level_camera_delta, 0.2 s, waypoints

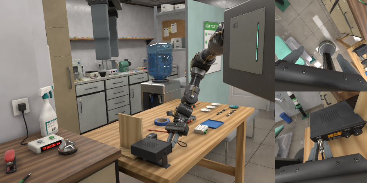R 136 471 1030, -46 62 -64, -75 11 65, 18. L -48 0 381, 0 100 0, 1 0 100, 110. Base. Camera 535, -1 19 98, 100 5 0

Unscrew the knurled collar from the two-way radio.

R500500499552499563482 L499500499 B500500500
